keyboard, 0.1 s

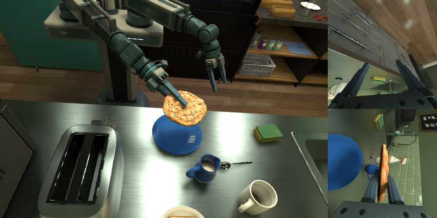R 107 479 436, 74 36 -56, 28 -93 -22, 20. L 322 595 686, 40 85 -36, 66 1 75, 80. Camera 1569, 7 76 65, 100 -10 0

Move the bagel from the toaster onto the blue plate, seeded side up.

R> f10 x2 L> f10
